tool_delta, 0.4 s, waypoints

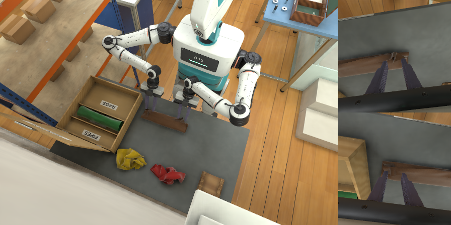R -139 1122 532, -16 91 -39, 93 0 -38, 35. L 59 1119 465, -16 91 -39, 93 0 -38, 36. Base. Camera 1983, -2 91 41, 100 2 0

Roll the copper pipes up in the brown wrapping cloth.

R489517485503511528500 L443570484501518501500 B500500500
